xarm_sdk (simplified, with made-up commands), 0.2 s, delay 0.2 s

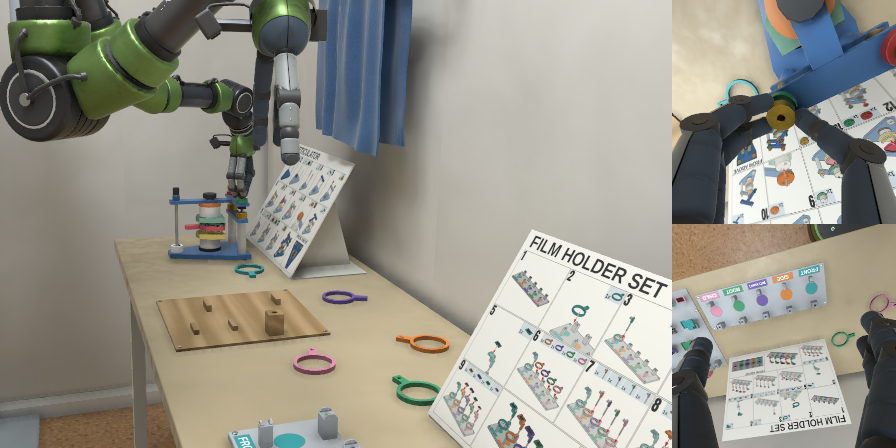R 301 -470 401, 0 1 -100, 14 99 1, 126, tips 0 -75 146, 12 74 147, -12 74 147. L 504 533 168, -4 -5 -100, 59 80 -6, 16, tips 0 17 145, 12 -17 146, -12 -17 146. Base. Camera 87 -1195 481, 35 91 -22, 93 -35 3
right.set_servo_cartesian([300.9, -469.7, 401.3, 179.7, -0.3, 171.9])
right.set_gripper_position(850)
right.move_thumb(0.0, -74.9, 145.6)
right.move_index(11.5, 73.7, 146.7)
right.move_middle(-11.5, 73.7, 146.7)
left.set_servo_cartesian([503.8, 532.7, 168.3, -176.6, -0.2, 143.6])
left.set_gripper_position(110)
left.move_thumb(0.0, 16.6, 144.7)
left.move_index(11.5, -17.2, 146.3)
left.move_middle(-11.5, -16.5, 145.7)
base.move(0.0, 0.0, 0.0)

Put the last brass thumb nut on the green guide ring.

right.set_servo_cartesian([301.0, -469.4, 401.4, 179.7, -0.4, 171.9])
right.move_thumb(0.0, -74.8, 145.6)
right.move_index(11.5, 73.6, 146.8)
right.move_middle(-11.5, 73.6, 146.8)
left.set_servo_cartesian([503.5, 532.6, 167.5, -176.1, -0.2, 143.7])
left.set_gripper_position(156)
left.move_thumb(0.0, 20.7, 145.1)
left.move_index(11.5, -21.0, 146.6)
left.move_middle(-11.5, -20.2, 145.9)
